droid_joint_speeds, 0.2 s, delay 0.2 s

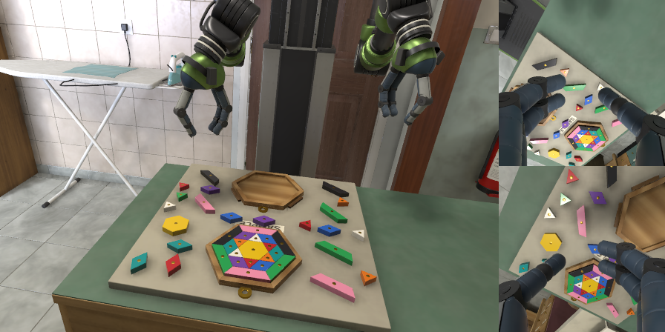R joints -14 3 111 -35 -93 -126, 504 -179 1050, 0 0 -100, -66 75 0, 34, tips 0 -26 145, 12 25 146, -12 25 146. L joints -5 -9 133 -23 -91 -150, 425 232 1099, 0 0 -100, 85 52 0, 35, tips 0 27 146, 12 -25 146, -12 -25 146. Torso joints 794. Base. Camera 1164 6 1307, -89 -11 -45, -15 99 5

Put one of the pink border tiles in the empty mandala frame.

[0.00, -0.01, -0.07, 0.00, 0.06, 0.05, 0.73, 0.000, 0.000, 0.000, 0.000, 0.000, 0.000, 0.000, 0.000, 0.000, 0.00, -0.03, -0.06, 0.00, 0.08, 0.03, 0.72, 0.000, 0.000, 0.000, 0.000, 0.000, 0.000, 0.000, 0.000, 0.000, -0.090, 0.000, 0.000, 0.00]
